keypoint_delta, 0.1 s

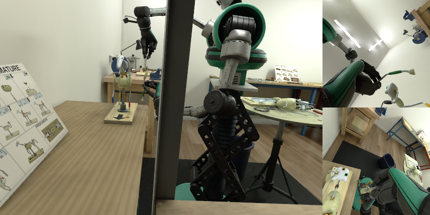R -83 30 1152, 1 97 -26, 37 24 90, 4, tips 15 37 124, 24 56 126, 6 56 125, -10 43 56, -22 42 51. L -78 186 1151, -84 -36 40, -53 47 -70, 1, tips 15 -39 124, 23 -55 125, 6 -54 126, -10 -42 56, -22 -42 51. Base. Camera 1190, 2 26 96, 100 -7 0

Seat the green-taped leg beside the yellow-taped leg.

R497510501502501504498498496t502514495i498489496m500494497r500500500l500500500 L500500500502498503497502497t502487496i500506499m500507497r500500500l500500500 B500500500
